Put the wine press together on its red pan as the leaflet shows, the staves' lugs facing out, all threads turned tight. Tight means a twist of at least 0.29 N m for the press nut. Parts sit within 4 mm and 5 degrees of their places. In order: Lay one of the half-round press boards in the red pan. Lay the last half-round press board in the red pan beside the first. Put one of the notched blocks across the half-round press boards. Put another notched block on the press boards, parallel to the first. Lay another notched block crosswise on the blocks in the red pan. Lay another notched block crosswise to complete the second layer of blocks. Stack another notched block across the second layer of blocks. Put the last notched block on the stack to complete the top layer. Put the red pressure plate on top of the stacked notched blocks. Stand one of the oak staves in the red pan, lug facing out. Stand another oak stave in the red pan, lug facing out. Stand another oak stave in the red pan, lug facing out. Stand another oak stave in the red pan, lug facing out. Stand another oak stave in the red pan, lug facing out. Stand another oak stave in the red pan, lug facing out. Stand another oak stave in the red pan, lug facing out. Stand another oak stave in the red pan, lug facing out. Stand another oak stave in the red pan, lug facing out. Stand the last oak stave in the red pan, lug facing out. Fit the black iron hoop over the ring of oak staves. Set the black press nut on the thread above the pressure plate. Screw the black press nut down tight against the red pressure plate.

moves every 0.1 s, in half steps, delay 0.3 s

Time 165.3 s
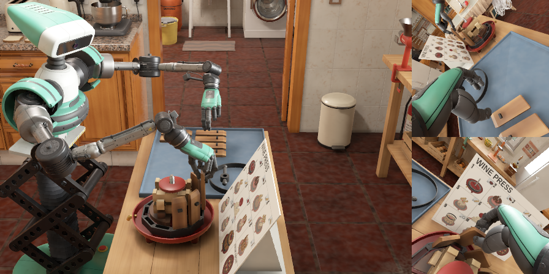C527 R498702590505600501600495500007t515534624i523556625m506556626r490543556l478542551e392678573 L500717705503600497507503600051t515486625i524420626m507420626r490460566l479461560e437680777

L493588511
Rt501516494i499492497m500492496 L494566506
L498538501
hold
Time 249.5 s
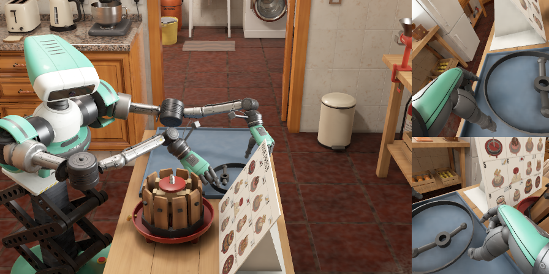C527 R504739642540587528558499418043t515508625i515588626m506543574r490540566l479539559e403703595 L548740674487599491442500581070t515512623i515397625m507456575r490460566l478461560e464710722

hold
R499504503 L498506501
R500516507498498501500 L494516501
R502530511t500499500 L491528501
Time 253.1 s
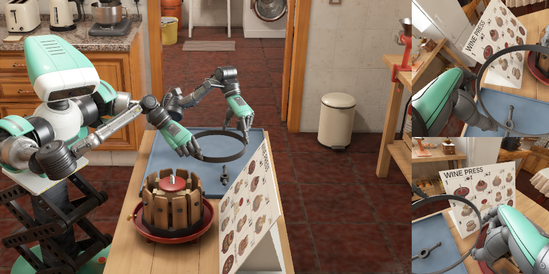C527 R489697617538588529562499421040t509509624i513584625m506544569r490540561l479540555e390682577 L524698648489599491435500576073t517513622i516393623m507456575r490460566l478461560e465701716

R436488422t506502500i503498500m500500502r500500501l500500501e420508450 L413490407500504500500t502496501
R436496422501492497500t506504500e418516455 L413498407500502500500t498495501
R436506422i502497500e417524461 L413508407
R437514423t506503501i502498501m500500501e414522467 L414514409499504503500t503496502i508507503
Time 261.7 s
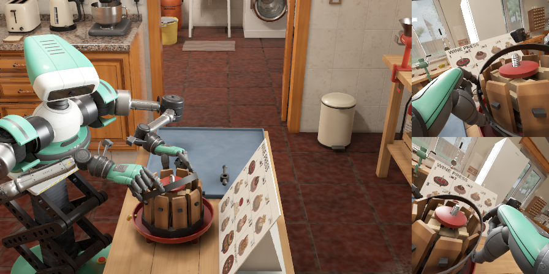C527 R459708575557582500578446469050t508502624i513591625m506544566r490540558l479540553e334699550 L479721614534576445417552521050t508497624i512409625m506456566r490459558l479460553e464708728

R500488516t507508501i503492501m500501499r499501499l500501499 L489484497
R498490517 L488486500r499499499
R497492518r500501499 L487486501
R497492518t507509501r500502499 L487484501
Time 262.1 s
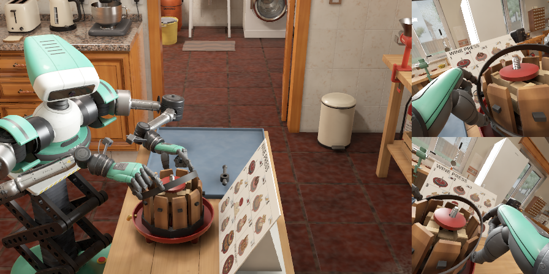C527 R459706575557582500578446469050t508502624i513590626m506544563r490541557l479541551e335699550 L479719615534576445417552521051t507498624i512409625m506455563r490458557l478459552e464707728

R497492515 L486484499
R498490517 L487486498500502500500
R499490514503498501500 L490484499501502502500
R501490513505498501500 L489484497502502503500
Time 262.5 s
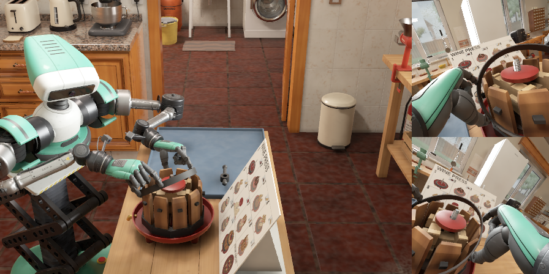C527 R458704577557582499578446469051t508502624i512591626m506545563r490543556l478541551e335698550 L478717616534576445417552521051t507498624i512409625m506455563r490458557l478459551e464706729

R503492512505498501500 L489482497502502503500
R503492512504496502500 L491484496504504502500
L491488496
Rt508507501i503493500
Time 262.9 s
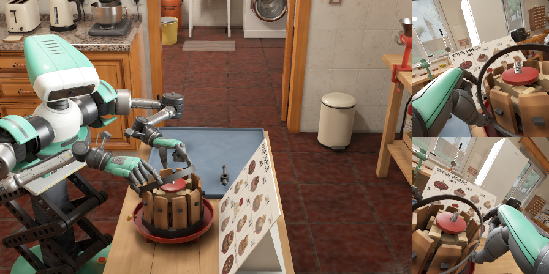C527 R457702577556583501578447468051t507502624i513591626m506545563r490543556l478541551e335698550 L477715617533578446416550521051t507498624i512409625m506455563r490458557l478459551e464705729

hold
Rr500500501l500500501
R502500511502498499500t508506501i503495501m500500501r500499501 L491494493
R502496511505498501500t508504501i503497501m500500503r500499503l501499502 L491488493502502503500
R502494508507498505500i503498501m500499504r500499503l501499503 L493482492506502506500e504480486
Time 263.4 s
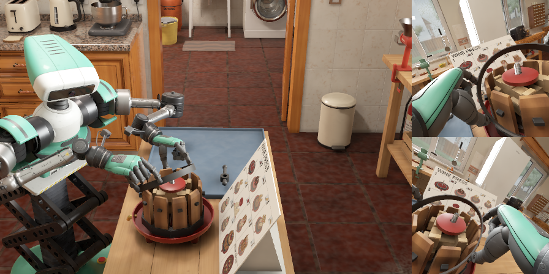C527 R457701578555583502579448468051t507502624i513591625m506545563r490543556l478541551e335697550 L477714617532579447416549522051t508498624i512409625m506455563r490458557l478459551e464704729

R506492503512498509500t508503501m500499505r500499504l501499503 L495476491511502510500
R512492500516498511500t508502501i503498501r500499503l500499503e521486500 L496476489514502513500
R514494496520498514500m500500503r500499503l500499503 L499474487518502515500
R515498494521498516500t507501501i502498500m500500503 L502474483519504517500
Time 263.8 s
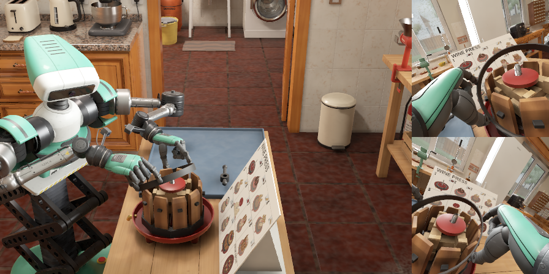C527 R457701577553585505581452466051t508502624i512592625m506544566r490542559l479540554e336697550 L477712617530581450414546524051t507498624i512409625m506455563r490458557l478459551e465703728

R518500492522498517500t507504501i502496500 L502474480520504518500
R518500492524500518500t507505501i502495501m500500499l501501499 L504478479523502519500
R518502492524500518500i503496501r500500499 L506478478523502519500
R518504492523498516500t508503501i503497501 L506480478522502517500
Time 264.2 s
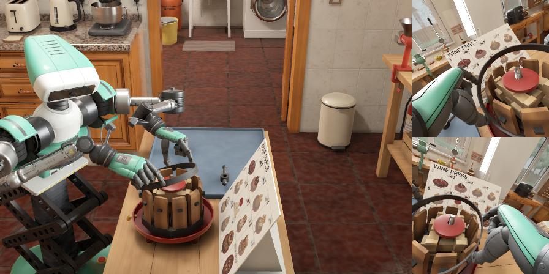C527 R459700575543589516585466461051t508501624i512592625m506543571r490541563l478539557e340694550 L478709616520590461410533529051t507498624i512409625m506455563r490458557l478459551e465698723

R518504492523498516500 L505482476520502518500
R517504493522500517500t508502501i503498501m500500501r500500501l500499501 L505484476520502518500
R514504496517500513500t508501501m500500502 L504486479518502515500e489472458
R512502500514498508500 L500490484513502511500
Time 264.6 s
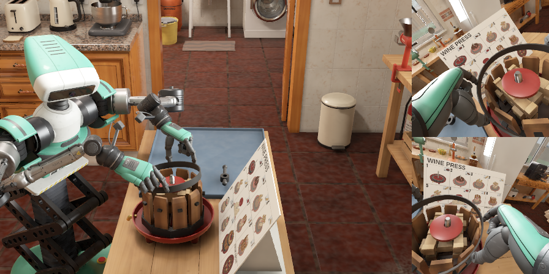C527 R462701571531590531589485456051t507502624i512592625m506544569r490541562l479540556e347694551 L481706613507597476407515533051t507498624i512409625m506455563r490458557l478459551e465693714

R507500505510498506500t508504501i503495500 L497492488506502506500
Rt508507501i503492500m500500498r500500499l500501499 L495496491502502503500
R504498511503500501500t508508501i503492501m500500497r500500497l500501498 L495496491501502502500
Rt508506501i503494501m500500497
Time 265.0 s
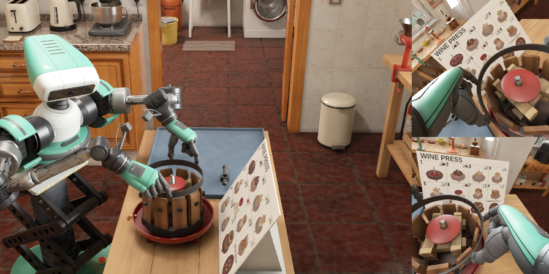C527 R464702569522589541589498455051t507502624i512592625m506544571r490541563l479539557e352693552 L482704611497599487406502534050t507497624i512409625m506455563r490458557l478459551e464688706

Rt508504501i503496501m500500498r500501498l500500498 L491498493
Rt508503501i503496501l501500500
Rt508502501i502497501m500500501r500500501 L493498495498502501500
R504498511499498498500t508501501i502498501m500500502r500499502l500500502 L494502497
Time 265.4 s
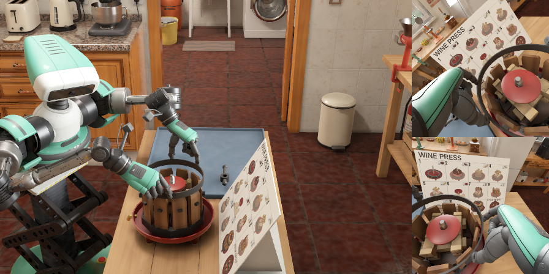C527 R464702569521588542589500455050t507503623i512592625m506544568r490541560l478540555e353693553 L483703610496599489406500534050t507497624i512409625m506455563r490458557l478459551e463687704

R504500511m500500503r500499503 L494506497497502502500
R503504512500498500500i503498500m500500503l500499502 L495510496
R502508511t509502501i503497500 L495510496
R502510511t508504501i503496500m499500500 L494510497t507494501i503507501m500500501r500500501
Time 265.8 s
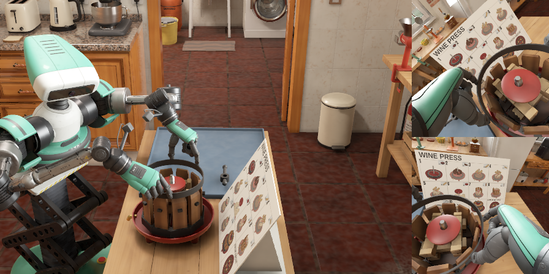C527 R464703569521589541589500455051t507502623i512592625m506544569r490541561l479540556e353693553 L482704611496599488406500534050t508497624i512409625m506455563r490458557l478459551e463687704

R501510509t508503501i503497501m500500499 L494510497
R501510509t508502501 L495510496
R502510508i502498501m500500501 L494510494
R502510508t507501501 L494510494
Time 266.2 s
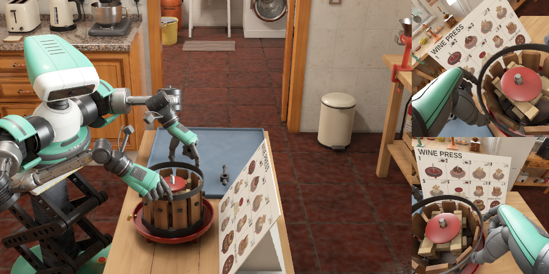C527 R464705569520589541589500455051t507502623i513592625m506543571r490540563l479539557e353694553 L483706611496599487406500534050t508497624i512409625m506455564r490458557l478459551e464689706

R502508508r500500501l500500501 L495510496
R501508509m500500501 L494510497
R501510509t507501501i502499500 L494510497
R501510509 L495510496
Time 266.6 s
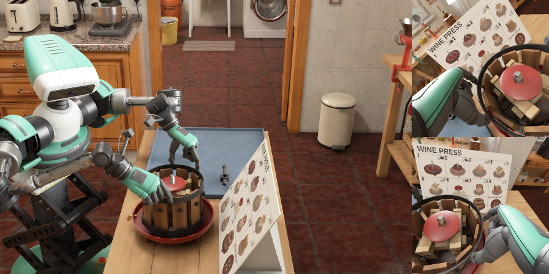C527 R464707569520589541590500455051t508502624i513592625m506543571r490540563l479539557e353695552 L483709611496599487406500534050t508497624i512409625m506455564r490458557l478459552e464690706

R502510508 L496510498
R502510508 L496510498
R501510506r500500501 L495510499
R500508507 L495510496
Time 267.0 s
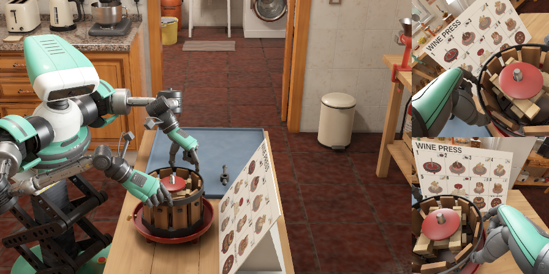C527 R464710569520589541590500455052t508502624i513592625m506543572r490540564l478539558e352696552 L483711611496599487406500534050t508497624i512409625m506455564r490458557l478459552e464692707

R500508507m500500501 L496512498
R501510506 L496512498
R501510506 L496510498
hold
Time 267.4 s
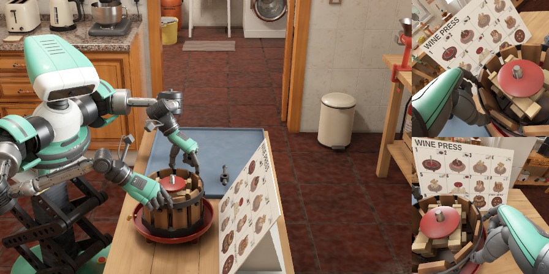C527 R464712569520589542590500456052t508502624i513593625m506543572r490540565l478539558e352697552 L483714611496599487406500534050t509497624i513409625m506455564r490458557l478459552e464693707

R501504506500500500500
hold
Rl501500501 Lt506496501i502505501m500501501l501500501
R503502505 Lt506497501i502504501r500500501l501501502
R501500502 L497504499m500501502r500501502
R499500498 L499502503t506495501i502506501
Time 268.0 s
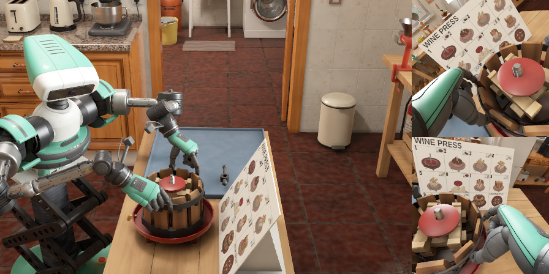C527 R464713569520589541590500455052t509502624i514593625m506543573r490540565l479539558e351697552 L483715612496599487406500534049t509497624i513409625m506455565r490458557l478459552e464694708

R495500491 L503502510t505491500i502510500m500499500r500500499
R492498486 L506500515t505490500i502511500m500499498r500499498l500499499
R491494480 L508496521t503492500l500499498
R490494478t501500500m500500501r500500501l500500501 L509494523t501499500i500499500m500500498r500499498e503494521
R492496486e492492498 L506496515t500509500i500490500m500502509r500502508l501502507
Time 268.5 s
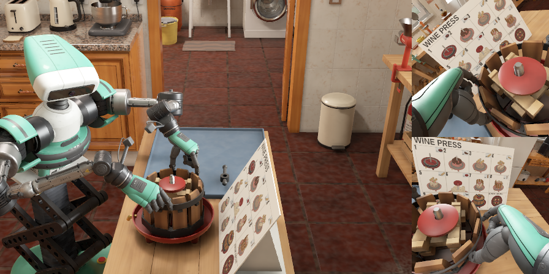C527 R464714568520589542590500456052t512501624i515592625m506543573r490540565l479539559e351698552 L483715613495599487406500535045t512494625i514413626m506456566r490458559l479460553e465694709

Lt500511500i500488500m500503509
Li500492499m500501508
R500498500 Lm500499503l500500502
Lr500500501
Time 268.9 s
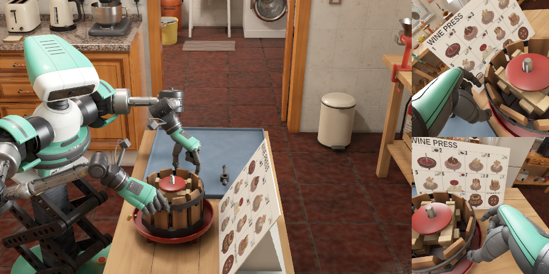C527 R462713564520589542590500456050t515502625i515591625m506543574r490540566l479539560e349697551 L485714616495599487406500535039t515490625i515416626m507456566r490458559l479460553e465694713

hold
Lt500501500i501498501m500500503
Lt500505500i503494501m499498517
Lt500509499i506493500m498479539
R498500501 Lt500511499i506491499m499455544
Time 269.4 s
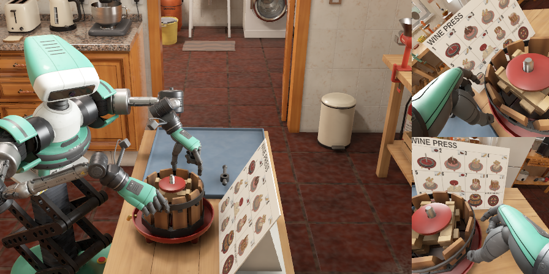C527 R462713564520589542590500456051t515502624i515591625m506543574r490540566l479539560e349697551 L485714616495599487406500535051t515498625i515408625m506457574r490460566l479461559e465694713

Lt500509498i505492498m501446531
Lt500505499
Lm501478501
hold
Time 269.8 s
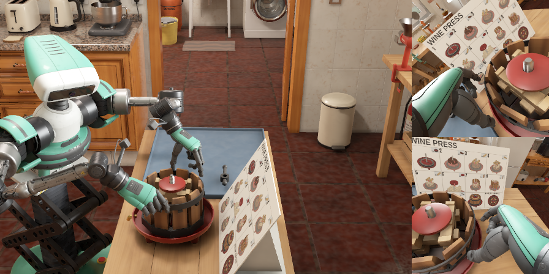C527 R462713564520589542590500456051t515502624i515591625m506543574r490540566l479539560e349697551 L485714616495599487406500535074t515508624i521399626m504437615r490460566l479461559e465694713

R500498500 Lt500497501i501499500m500500499
R495488491 L502490508t500491502i501505500m500509500
R489474481 L508478518t500489501i500509500m500511500
R470462473495500503500 L516476532t500488500i500510499m500511499
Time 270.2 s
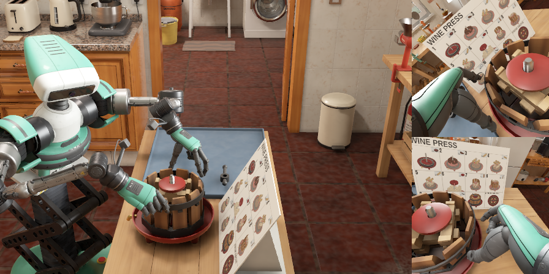C527 R462713564520589542590500456051t515502624i515591625m506543574r490540566l479539560e349697551 L485714616495599487406500535096t515512623i523398626m506395626r490460566l479461559e465694713

R451458471488502507500 L525484543500498500500t500490499i500509499m500511499
R421460472471504514500 L542506559502492499500t500489500i500511500m500512500
R396462473458506523500 L557528573506486499500t500487500i500513500m500512500
R385468474453508527500 L567548583511480498500t500495500i500502500m500501500e499514561
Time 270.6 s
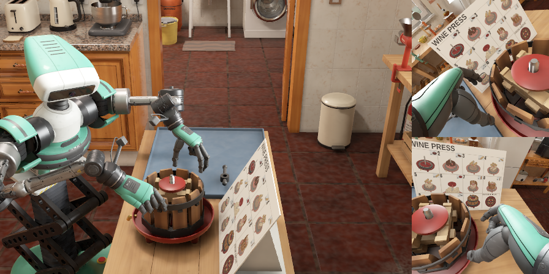C527 R459709561520589541590500456051t515502624i515591625m506543574r490540566l479539560e347695551 L486711620496599487406500535078t515500625i523408626m506407625r490460566l479461560e465693715

R387474478456506528500i500501500 L570558589511476498500t501486499i500505499m500504499r500500498l500500499e495514559
R410484481468504521500 L572564588511472498500t500499500i500503500m500504500r501500500l501500500e493518555
R436490486484502512500 L571568586512472497500t500498500m500504500r500500501l500500501e492518546
R465498492494500506500 L566570577511476498500t500496500i500502500r500500501l500500501
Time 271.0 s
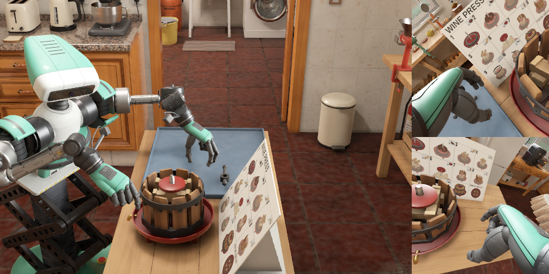C527 R440701553509598515588499452051t515502624i515591625m506543574r490540566l479539560e337691551 L497716634497599490403500526052t515487624i524420625m506419625r490460566l479461560e465695726

L558568568509482499500t501483497i499507499m500506499r500500498l500500498
L542556547506490499500t499500500i500501500m500500501r500500499l500500499
R500500500 L524542530t499506501m500500501r500500501
L510522513i501497501r500500501l500500501
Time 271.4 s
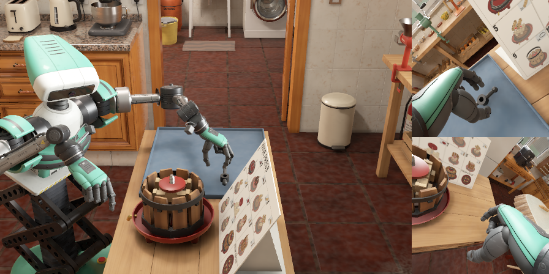C527 R425699549501600500587499450051t515502624i515592625m506543574r490540566l479539560e328690551 L511730652499600498400499508044t515482624i524423625m506422625r490460566l479461560e463699736

L502508503500498500500
hold
hold
hold
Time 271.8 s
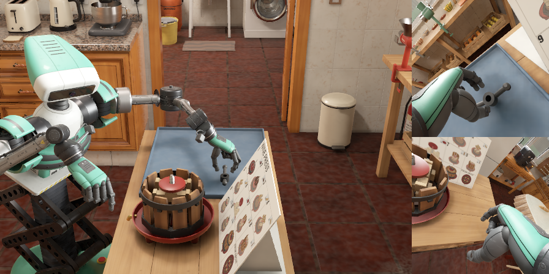C527 R425699549500600500587500450051t515502624i515592625m506543574r490540566l479539560e328689551 L517739660499600500400499503042t515482624i524424625m506424626r490460566l479461559e462702740

hold
hold
R501500502
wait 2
R498498501
hold
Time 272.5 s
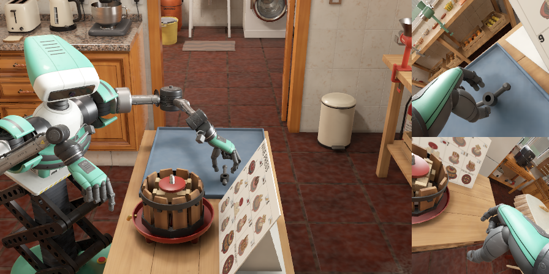C527 R425699549500600500587500450051t515502624i515592625m506543574r490540566l479539560e328689551 L517739660499600500400499502044t514482625i524424626m506424626r490460566l479461559e462702740

L498502501
L497510499
L497520499
L499530498
L500532500
L500526500
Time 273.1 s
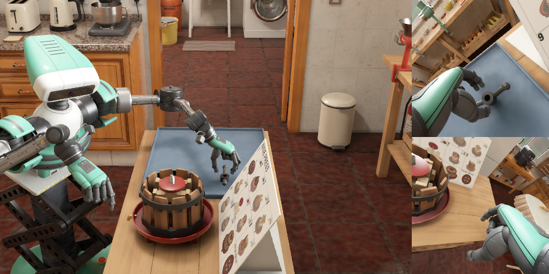C527 R425699549500600500587500450051t515502624i515592625m506543574r490540566l479539560e328689551 L516741660499600500400499502044t514482625i524424626m506424626r490460566l479461559e462703740

L498518501
L500510500
L500502500
hold
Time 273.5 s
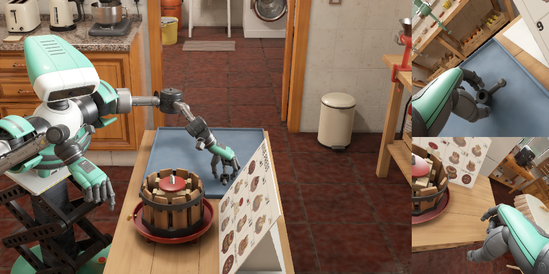C527 R425699549500600500587500450051t515502624i515592625m506543574r490540566l479539560e328689551 L516747660499600500400499502044t514482625i524424626m506424626r490460566l479461559e462705740

hold
Lt501494500i500506500m500505500
Lt501493500m500510500
Li500506500m500505500
Lt500495500i500506500m500506500
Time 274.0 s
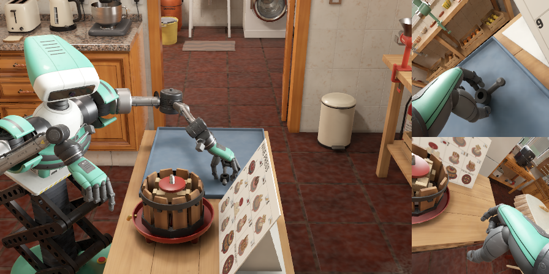C527 R425699549500600500587500450051t515502624i515592625m506543574r490540566l479539560e328689551 L516748660499600500400499502043t515482625i524424626m506424626r490460566l479461559e462705740

Lt500498500i500502500m500501500
Lt500490498i499505499m500506498r500500499l500500499
Lt502478493i498510496m500511495r500500497l501500497
Lt502475492i498512496m500512495
L500492500t502478493i499511497r500500497l501499497
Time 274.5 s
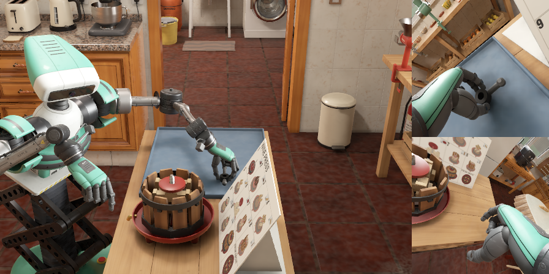C527 R425699549500600500587500450051t515502624i515592625m506543574r490540566l479539560e328689551 L516748660499600500400499502029t515476625i524431626m506431626r490460566l479461559e462705740

L500476500t501478493i499512497m499512496r500500497
L494452494l500500498e504478495
L485424479t501483495i499509498m500510497r500500497l500500498
L472404461500502500500t501484496m500509497l500500498
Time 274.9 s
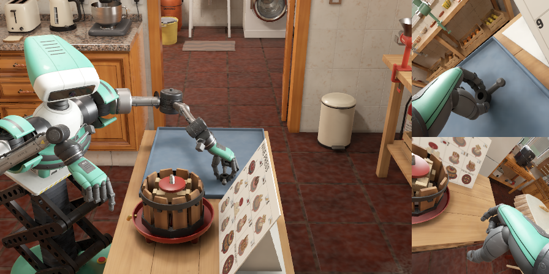C527 R425699549500600500587500450051t515502624i515592625m506543574r490540566l479539560e328689551 L516747660499600500400499502026t516474624i524433625m506432625r490460562l479460556e462705740

L460398440500506500500t502483495m500510497r500499497l500499498
L449402425500512500500t502482495i498509498l500499498
L443410415500516500500t502483495r499499498e507460429
L440416410500518500500t501484496i498508498m500509497l500499499e502456425
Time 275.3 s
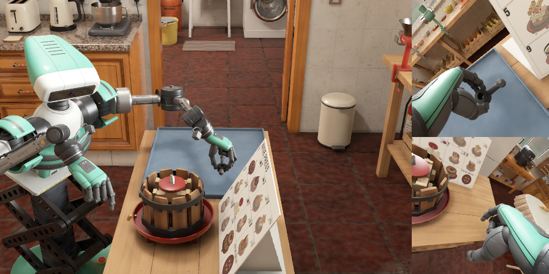C527 R425699549500600500587500450051t515502624i515592625m506543574r490540566l479539560e329690551 L513731654499600500400499503027t515474624i524433625m506432625r491460559l479460553e463700736

L437420407500518500500t501485496r499499499l500499499
L436428406500518500500i499507498m500508497
L434432402499518498500t501486496r500499499
L432436400499516498500r500498499
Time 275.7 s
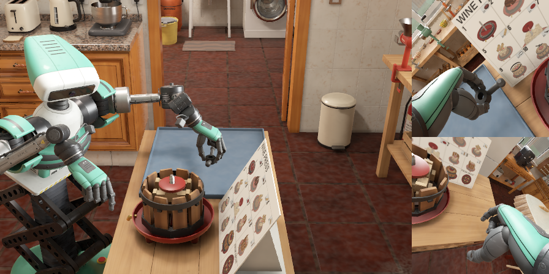C527 R425699549500600500587500450051t515502624i515592625m506543574r490540566l479539560e328689551 L502713636499600500401499515027t515474624i524433626m506432626r490459557l478459551e465692722

L431442399500510500500e465452405
L432450400500506500500t501484496
L434460402t502482495i499508498m500509497
L442474413
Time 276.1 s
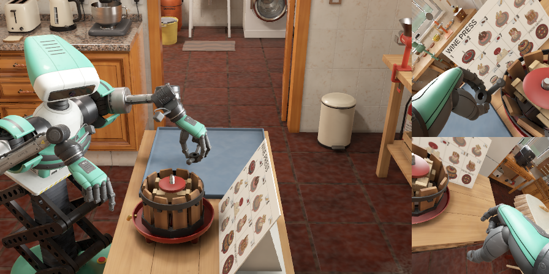C527 R425699549500600500587500450051t515502624i515592625m506543574r490540566l479539560e328689551 L489700615500600500403500526027t515475624i524433625m506433626r490457556l478458551e463685703

L454490434
L469502455
L483514475
L493516488
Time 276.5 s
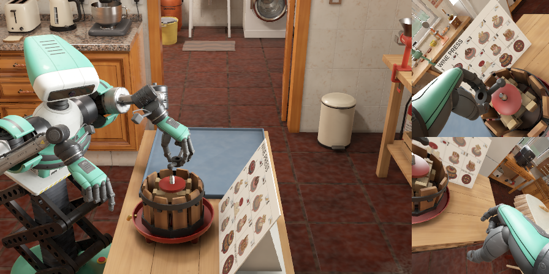C527 R425699549500600500587500450051t515502624i515592625m506543574r490540566l479539560e328689551 L477693595499600501404499528027t516474624i524433625m507433626r490457556l478458551e453677683

hold
hold
hold
L498498501
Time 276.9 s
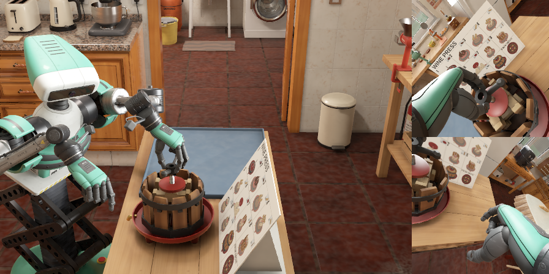C527 R425699549500600500587500450051t515502624i515592625m506543574r490540566l479539560e328689551 L474696590500600500404499528027t516474624i524433625m507433626r490457556l478458551e449678677

L500498500502498499500
L500500500502496499500
L500500500502496499500
L500502500502496499500
L500504500
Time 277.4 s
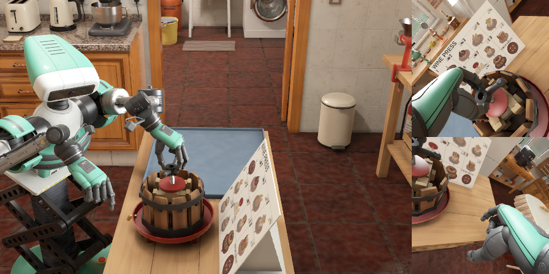C527 R425699549500600500587500450051t515502624i515592625m506543574r490540566l479539560e328689551 L474696590500600501404500527027t516474624i524433625m507433626r490457556l478458551e449678677

L500508500
L500510500
L501510502
L499510503
